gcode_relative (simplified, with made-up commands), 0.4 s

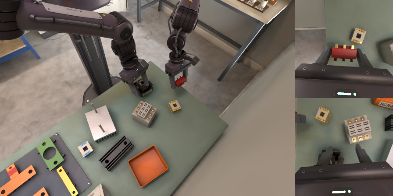R 474 37 988, 42 10 -90, 27 -96 1, 62. L 539 210 972, 37 1 -93, 2 -100 0, 66. Base. Camera 782 -180 1568, -38 32 -87, 58 81 4

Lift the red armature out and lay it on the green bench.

T1 G91 G1 X-49.0 Y29.6 Z-12.7 A0.7 B-1.3 C-7.3 S61.8
T2 G91 G1 X91.0 Y23.1 Z-20.5 A-0.2 B0.0 C-0.5 S59.8
